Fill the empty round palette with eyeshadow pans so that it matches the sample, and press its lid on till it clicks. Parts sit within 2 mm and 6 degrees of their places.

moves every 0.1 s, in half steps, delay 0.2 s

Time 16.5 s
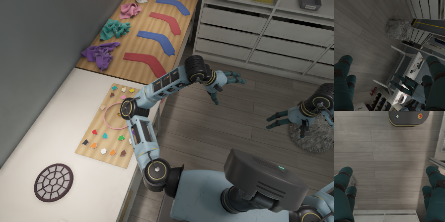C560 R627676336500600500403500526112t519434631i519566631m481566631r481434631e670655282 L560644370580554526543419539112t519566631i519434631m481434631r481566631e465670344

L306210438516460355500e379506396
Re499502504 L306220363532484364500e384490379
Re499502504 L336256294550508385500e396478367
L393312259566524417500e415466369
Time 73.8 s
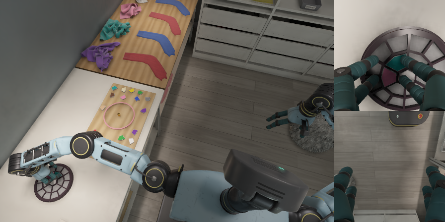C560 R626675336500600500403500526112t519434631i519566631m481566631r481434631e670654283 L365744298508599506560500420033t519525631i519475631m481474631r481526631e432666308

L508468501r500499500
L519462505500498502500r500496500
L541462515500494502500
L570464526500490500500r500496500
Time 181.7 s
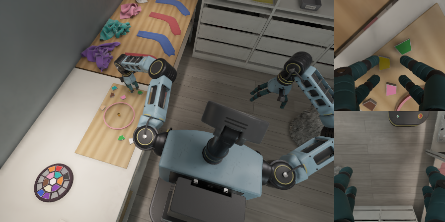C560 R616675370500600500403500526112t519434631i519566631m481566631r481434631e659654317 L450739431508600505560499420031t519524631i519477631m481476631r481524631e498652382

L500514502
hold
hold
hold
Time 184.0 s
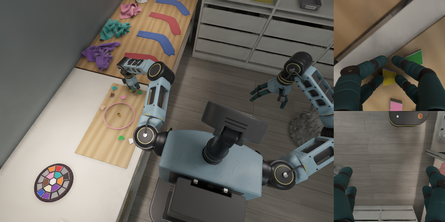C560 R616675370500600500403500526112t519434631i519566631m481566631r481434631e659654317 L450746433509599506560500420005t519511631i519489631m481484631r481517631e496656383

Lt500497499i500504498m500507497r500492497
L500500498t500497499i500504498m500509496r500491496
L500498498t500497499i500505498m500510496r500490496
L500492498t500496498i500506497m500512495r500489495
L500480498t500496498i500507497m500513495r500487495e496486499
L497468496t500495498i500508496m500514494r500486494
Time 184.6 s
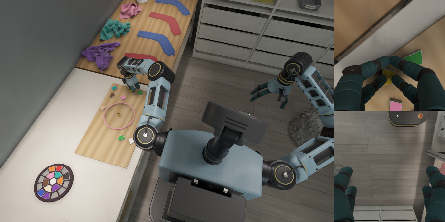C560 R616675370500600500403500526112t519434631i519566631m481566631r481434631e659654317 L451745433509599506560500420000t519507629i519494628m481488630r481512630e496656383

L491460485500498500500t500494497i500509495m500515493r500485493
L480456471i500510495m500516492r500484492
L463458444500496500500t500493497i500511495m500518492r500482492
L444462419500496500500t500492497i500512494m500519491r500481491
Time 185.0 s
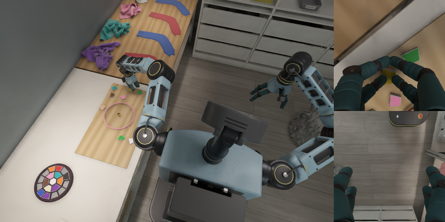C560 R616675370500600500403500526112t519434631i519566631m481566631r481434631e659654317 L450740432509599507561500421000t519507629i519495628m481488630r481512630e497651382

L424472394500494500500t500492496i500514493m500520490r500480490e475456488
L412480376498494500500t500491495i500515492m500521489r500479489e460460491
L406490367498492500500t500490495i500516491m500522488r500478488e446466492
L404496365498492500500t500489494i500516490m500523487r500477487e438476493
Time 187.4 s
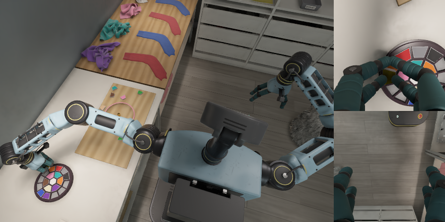C560 R616675370500600500403500526112t519434631i519566631m481566631r481434631e659654317 L358738304508599508578499438000t519506628i519496628m481488630r481512630e419666334

hold
L500506498
hold
hold
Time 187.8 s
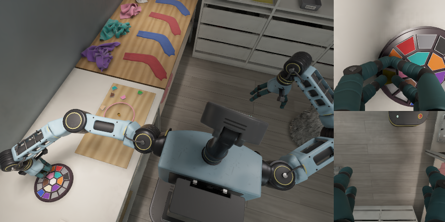C560 R616675370500600500403500526112t519434631i519566631m481566631r481434631e659654317 L357743302507599508578500438000t519506628i519496628m481489630r481512630e418668331

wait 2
L502500498498498500500
L502502498496498503500
L502502498496498503500
Li500525483m500532479
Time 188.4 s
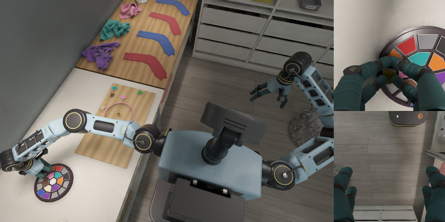C560 R616675370500600500403500526112t519434631i519566631m481566631r481434631e659654317 L356743302506600507579500439000t519506628i519496628m481489630r481511630e419668332

L502504498
L502508498r500468479
L502510498
L502508498
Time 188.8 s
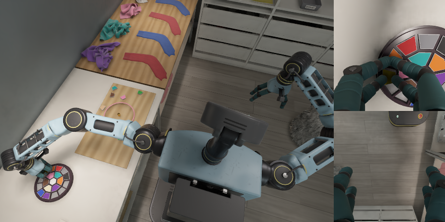C560 R616675370500600500403500526112t519434631i519566631m481566631r481434631e659654317 L357744302505600506579500439000t519506628i519496628m481489630r481511630e419668332

hold
Lt500484490
hold
hold
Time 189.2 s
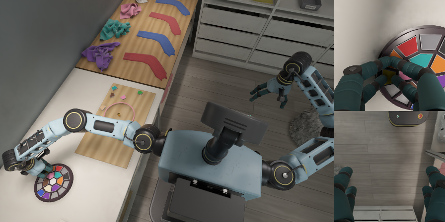C560 R616675370500600500403500526112t519434631i519566631m481566631r481434631e659654317 L357745302505600506579500439000t519506628i519496628m481488630r481512630e419668332

Lt500486492i500521486m500529482r500471482
L500498498t500498498i500506495m500514492r500486492
L500496498t500512502i500488502m500495499r500505499
L502492498t500517503i500481504m500488501r500512501
L502482498i500482504m500486501r500514501
L504474499m500490501r500510501
L508466511m500496501
L515464526500498500500r500501500
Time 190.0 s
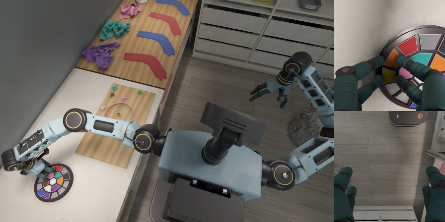C560 R616675370500600500403500526112t519434631i519566631m481566631r481434631e659654317 L357743302505600506579500439026t519522631i519480631m481478631r481522631e419667333

L528464554500496500500
L545468581
L559474609502494498500
L568480626502494498500
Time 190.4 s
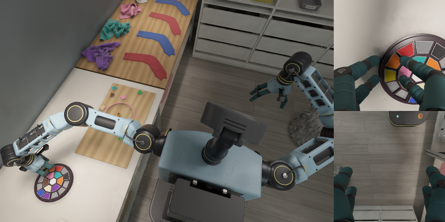C560 R616675370500600500403500526112t519434631i519566631m481566631r481434631e659654317 L360737308504600506580500440030t519523631i519477631m481476631r481524631e422660342

L573488633502492498500e570438583
L574494637502494498500e575446576
L574498637502494498500e578456569
L574498637501494496500e579468565
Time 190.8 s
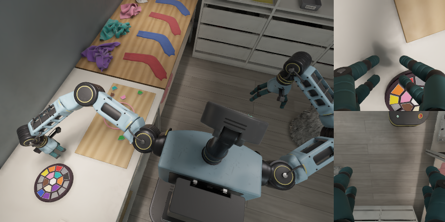C560 R616675370500600500403500526112t519434631i519566631m481566631r481434631e659654317 L371734330504600507582501443030t519523631i519477631m481476631r481524631e435648358

L574498637501492496500e580476559
L574498637502492498500e581482552
L574498637502492498500e582488548
L574498637502494498500e579494542
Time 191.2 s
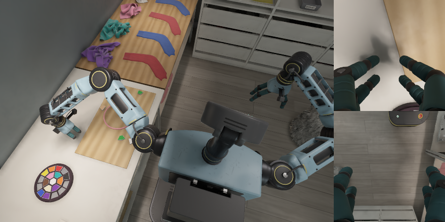C560 R616675370500600500403500526112t519434631i519566631m481566631r481434631e659654317 L384734355505600508585500447030t519523631i519477631m481476631r481524631e449643369

L574502637502494498500e576500537
L573506633502494498500e571508534
L567512624502494500500e562512527
L558518607502494500500
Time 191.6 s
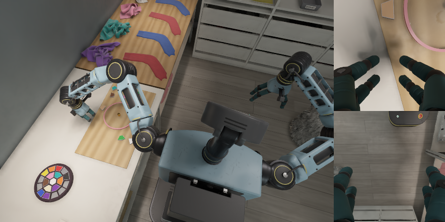C560 R616675370500600500403500526112t519434631i519566631m481566631r481434631e659654317 L397734380505600508587500451030t519523631i519477631m481476631r481524631e463643376

L543524580
L530526551
L515526526504498499500
L506522509
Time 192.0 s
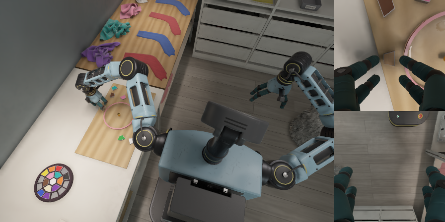C560 R616675370500600500403500526112t519434631i519566631m481566631r481434631e659654317 L407738398504600508588500453030t519523631i519477631m481476631r481524631e470647380

hold
L500504498500500500500
hold
hold
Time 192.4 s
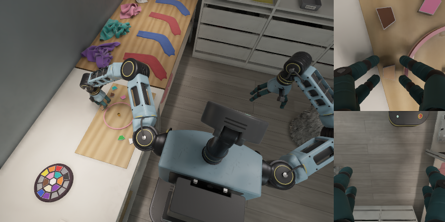C560 R616675370500600500403500526112t519434631i519566631m481566631r481434631e659654317 L408742401505599510589500454030t519523631i519477631m481476631r481524631e470648380

hold
L500510498502498500500t500495500i500505500m500506499r500496500
L500520500502496500500
L502524500t500495500i500505500m500506500r500496500
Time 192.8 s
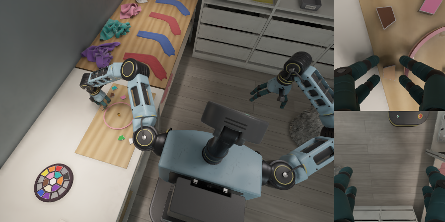C560 R616675370500600500403500526112t519434631i519566631m481566631r481434631e659654317 L408742401505599509589500454029t519522631i519477631m481477631r481524631e470649380

L502518500500498500500t500495500i500505500m500505500r500496500
Lt500495500i500505500m500504500r500496500
Lt500495500i500505500m500505500r500496500
Lt500495500i500505500m500501500r500501500
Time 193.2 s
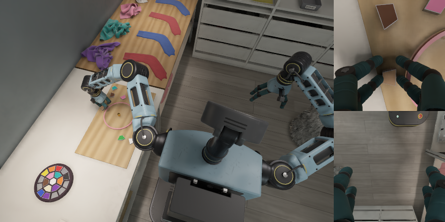C560 R616675370500600500403500526112t519434631i519566631m481566631r481434631e659654317 L408746401505599510590500456016t519516631i519484631m481483631r481519631e469651381

Lt500496500i500505500m500499500
L500500498t500497499i500505498m500507498r500494498
Lt500497498i500506497m500510497r500490498
Lt500496498i500506497m500511497r500489498
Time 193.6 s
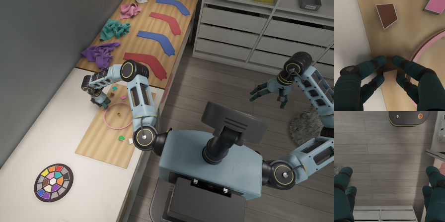C560 R616675370500600500403500526112t519434631i519566631m481566631r481434631e659654317 L408746401505599510590500456005t519510631i519489631m481484631r481519631e469651381

hold
Li500504499r500492498
L500500498t500497499i500504498m500508497r500493497
L500498498i500505498m500509497r500491497
L500492498t500496498i500506497m500510496r500490496
L500480498t500495498i500507497m500511495r500489495
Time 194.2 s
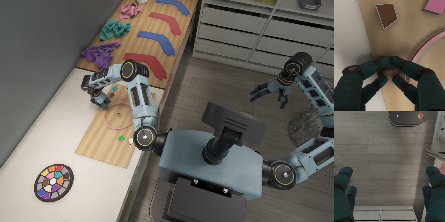C560 R616675370500600500403500526112t519434631i519566631m481566631r481434631e659654317 L408745401505599510590500456000t519507629i519494628m481490630r481513630e469651381

L501468496i500508496m500513494r500487495
L499460486t500494498i500509496m500514494r500486494
L494456469500502500500t500493497i500511495m500515493r500485493e502468489
L486458437i500512494m500516492r500484492e495462485
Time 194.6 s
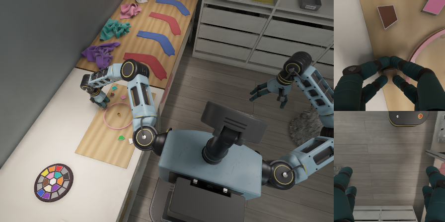C560 R616675370500600500403500526112t519434631i519566631m481566631r481434631e659654317 L408742401505599510590500456000t519507629i519495628m481490630r481513630e470648380

L481462410500504500500t500492496i500513494m500517491r500482492e486458480
L474470381500506500500t500491495i500514492m500519490r500481491e476462478
L471480363500508500500i500515492m500520489r500480490e463468474
L469490353498508498500t500490495i500516491m500521489r500479490e452478472
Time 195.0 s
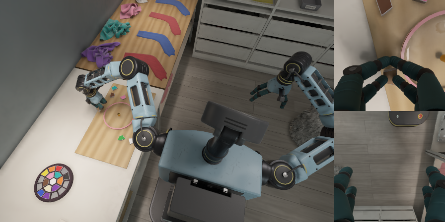C560 R616675370500600500403500526112t519434631i519566631m481566631r481434631e659654317 L406735389505599510589501454000t519506629i519495628m481490630r481513630e468641377

L469496351498508498500t500489495i500517491m500522488r500478489e444486470
L468500349498506500500t500489494i500518490m500523487r500477488e439492466
L468500349498506500500t500488494i500519489m500524486r500476487e434496463
L468500349498506500500t500487493i500519488m500525485r500474486
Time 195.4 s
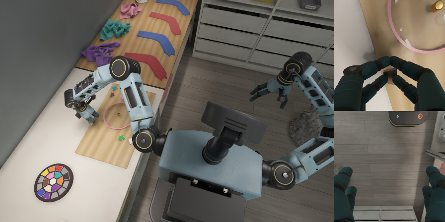C560 R616675370500600500403500526112t519434631i519566631m481566631r481434631e659654317 L400733364506599510586500450000t519506629i519495628m481490630r481513630e458637371

L468500349498508500500t500486492i500520487m500526484r500473485
L468502349498508500500i500521486m500527483r500472484
L468500349498508500500t500485492i500522486m500528483
L468500349498508500500i500522485m500528482r500471483
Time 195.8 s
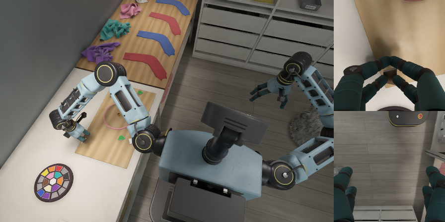C560 R616675370500600500403500526112t519434631i519566631m481566631r481434631e659654317 L394733337506599510584500446000t519506629i519496628m481490630r481513630e445638363

L468500349498506500500t500485491
L469504351498506500500
L469508353498506502500
L473518363498508502500i500523484m500529481
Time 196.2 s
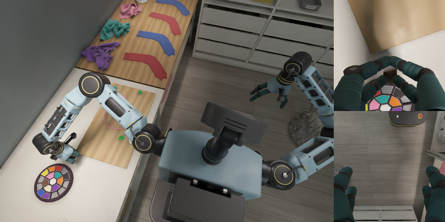C560 R616675370500600500403500526112t519434631i519566631m481566631r481434631e659654317 L388733311507599509582500443000t519506628i519496628m481490630r481513630e431646352

L476524378t500484491i500524484m500530481r500470482
L481532410498504502500m500530480
L489536439498502502500i500524483r500469481
L494534469
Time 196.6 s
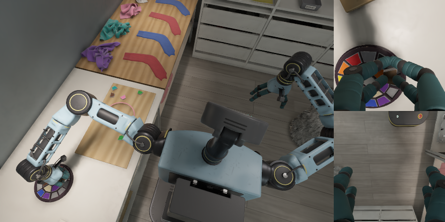C560 R616675370500600500403500526112t519434631i519566631m481566631r481434631e659654317 L383736287507599509579500439000t519506628i519496628m481490630r481513630e422658339

L498526488
L499514496i500524484
hold
hold
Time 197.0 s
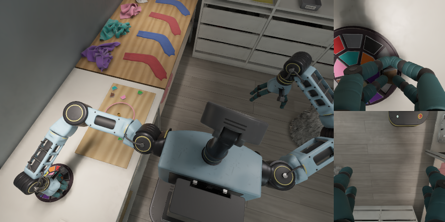C560 R616675370500600500403500526112t519434631i519566631m481566631r481434631e659654317 L382742282507599508579500439000t519506628i519496628m481490630r481513630e420662336

hold
L500500500r500470482
L498502500498502502500
hold
L500502500
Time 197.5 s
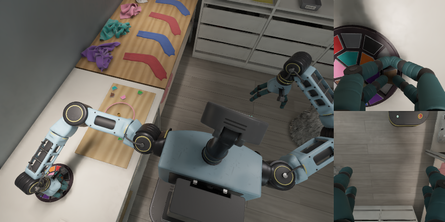C560 R616675370500600500403500526112t519434631i519566631m481566631r481434631e659654317 L382743282506600508579500439000t519506628i519496628m481490630r481513630e420662336

L502504500
L502508498
L502510498
L500510498
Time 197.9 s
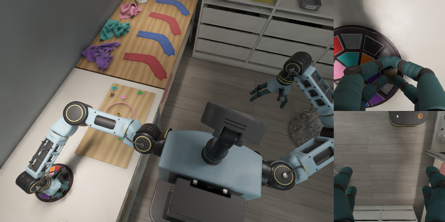C560 R616675370500600500403500526112t519434631i519566631m481566631r481434631e659654317 L382744282506600507579500438000t519506628i519496628m481490630r481513630e420662336

hold
hold
hold
hold
Lt500487492i500520486m500527483r500473484
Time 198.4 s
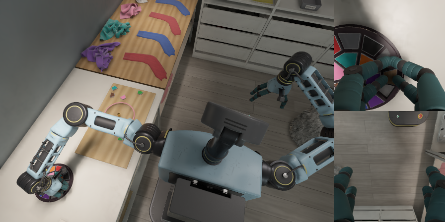C560 R616675370500600500403500526112t519434631i519566631m481566631r481434631e659654317 L381745282506600507579500438000t519506628i519496628m481490630r481513630e420662336

L502498500t500499498i500506496m500512493r500486493
L502496500t500513502i500488502m500494500r500504500
L502492498t500517503i500481504m500487501r500510501
L502482498m500485501r500512501
L502474500i500488502m500489501r500509501
L506468511m500496500
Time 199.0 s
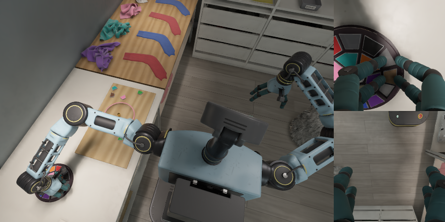C560 R616675370500600500403500526112t519434631i519566631m481566631r481434631e659654317 L382744282506600507579500438023t519521631i519482631m481481631r481520631e420662336

L513464528500502500500r500501500
L527464558500504500500e529440546
L541466590500506500500e546422563
L553474620502508498500e562414572
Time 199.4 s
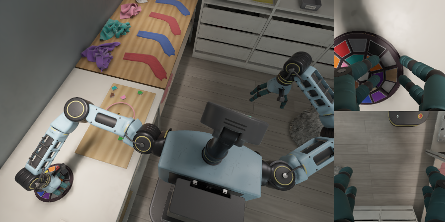C560 R616675370500600500403500526112t519434631i519566631m481566631r481434631e659654317 L383738287505600507578500437031t519523631i519477631m481476631r481524631e423656341

L560482639502510498500
L564490649502510498500
L566494651502510498500
L566498651502510498500
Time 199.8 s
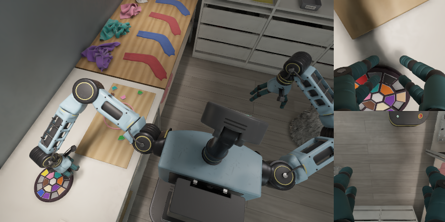C560 R616675370500600500403500526112t519434631i519566631m481566631r481434631e659654317 L393734311505600507575501433031t519524631i519476631m481476631r481524631e436641355

L566498651502510498500
L566498651502510498500e603468552
L567498652502510498500e602476544
L567498652502510498500e601484538
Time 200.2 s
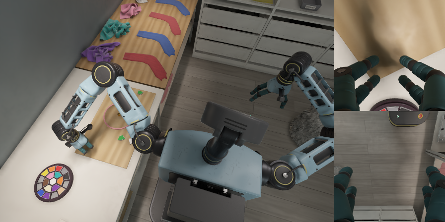C560 R616675370500600500403500526112t519434631i519566631m481566631r481434631e659654317 L405734338506600507570501429031t519524631i519476631m481476631r481524631e454634366

L566500651502508498500e598494533
L566500651502508498500e593502528
L566498651502510498500e586508525
L565498653502510498500e579514522
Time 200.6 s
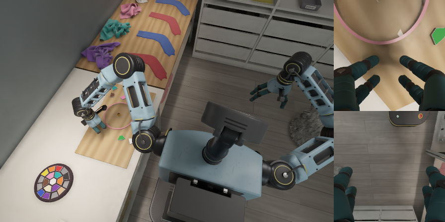C560 R616675370500600500403500526112t519434631i519566631m481566631r481434631e659654317 L416734365507600506566500425031t519524631i519476631m481476631r481524631e472632373

L565498653504510497500e571522520
L565502653504508497500e560528517
L564506651504508499500e550534517
L560512639502508500500e536538518
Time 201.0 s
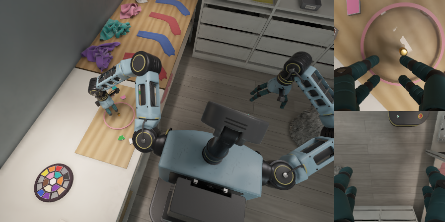C560 R616675370500600500403500526112t519434631i519566631m481566631r481434631e659654317 L427734392508600505562500421031t519524631i519476631m481476631r481524631e485636377

L555518622502508500500
L541524592504506497500
L528528562504504499500
L514526532
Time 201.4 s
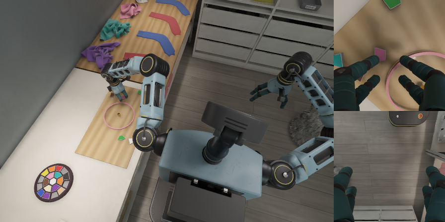C560 R616675370500600500403500526112t519434631i519566631m481566631r481434631e659654317 L437737415508600505558499418031t519524631i519476631m481476631r481524631e490643380

L504522513
L500514502
hold
hold
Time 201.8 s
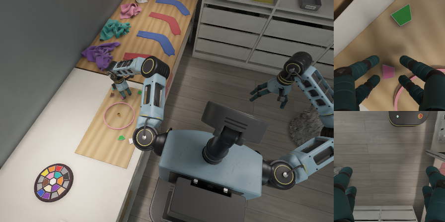C560 R616675370500600500403500526112t519434631i519566631m481566631r481434631e659654317 L439741419508599506557500418031t519524631i519476631m481476631r481524631e490647381

hold
hold
L500510498t500495500i500505500m500504500r500496500
L500520498500502498500
L500524498t500495500i500505500m500504500r500496500
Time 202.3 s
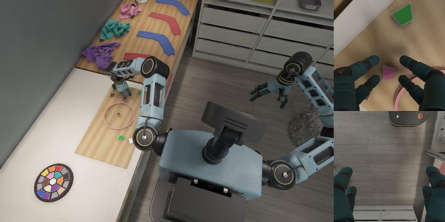C560 R616675370500600500403500526112t519434631i519566631m481566631r481434631e659654317 L439742419508599506557500418029t519523631i519477631m481477631r481523631e490647381

L498518500t500495500i500505500m500504500r500496500
L498510498t500495500i500505500m500504500r500496500
Lt500495500i500505500m500504500r500496500
Lt500495500i500505500m500504500r500496500
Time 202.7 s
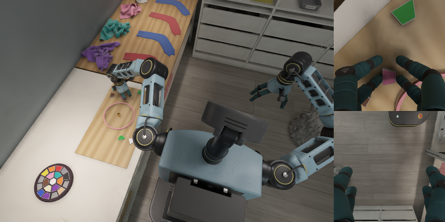C560 R616675370500600500403500526112t519434631i519566631m481566631r481434631e659654317 L439746419509599506557499418016t519516631i519483631m481482631r481518631e489650382

Lt500495500i500505500m500499500r500501500
Lt500496498i500506498m500506498r500494498
Lt500497498i500507497m500508497r500492497
Lt500496498i500507497m500511497r500489497
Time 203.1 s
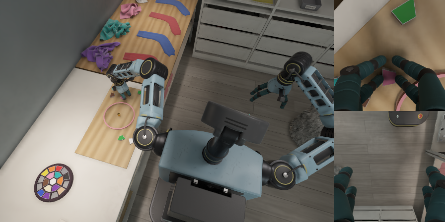C560 R616675370500600500403500526112t519434631i519566631m481566631r481434631e659654317 L439746419509599506557500418005t519510631i519489631m481482631r481517631e489650382

Lr500491498
Lt500497499i500504498r500493498
L500500500t500497499i500505498m500507498r500493498
L500496500t500496499i500506498m500509497r500492497
L500490498t500495498i500507497m500510496r500490496
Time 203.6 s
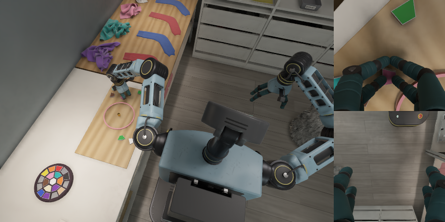C560 R616675370500600500403500526112t519434631i519566631m481566631r481434631e659654317 L439745419509599506557500418000t519507629i519494629m481488630r481512630e489650382

L500480498i500508496m500511495r500489495
L499470496502498500500t500494498i500509496m500512495r500488495
L495460485500492500500t500494497i500510495m500513494r500486494e504472491
L486456470500482500500t500493496i500511494m500515493r500485493
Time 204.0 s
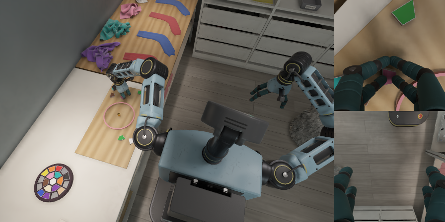C560 R616675370500600500403500526112t519434631i519566631m481566631r481434631e659654317 L439743419509599506557500418000t519506629i519495629m481488630r481512630e490648382

L471456444500466500500t500492496i500512494m500516493r500484493
L456462417500450500500t500492496i500513493m500517492r500483492
L441472391500434500500t500491496i500514492m500518491r500482491e487468486
L432482372500422500500t500490495i500516491m500519490r500481490e473472487
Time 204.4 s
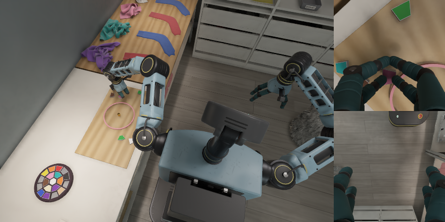C560 R616675370500600500403500526112t519434631i519566631m481566631r481434631e659654317 L435736413508599508568500426000t519506629i519495629m481488630r481512630e490641379

L428490361498416500500i500517491m500521490r500479490e462480491
L425496357498414498500t500489494i500517490m500522489r500478489e452488495
L425500355498414498500t500488494i500518489m500523488r500477488e440496495
L424502353498414500500t500487493i500519488m500524487r500476487e432502494
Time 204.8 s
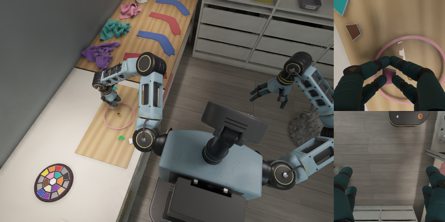C560 R616675370500600500403500526112t519434631i519566631m481566631r481434631e659654317 L423733391504599511594500465000t519506629i519495628m481488630r481512630e484636377

L424500351498414500500i500520488m500525486r500475486e425508491
L424500349498414500500t500486492i500521486m500526485r500474485e417514489
L423500347498414500500t500485492i500522486m500527484r500473484e410520484
L425500345498414500500i500523485m500528483e404524477
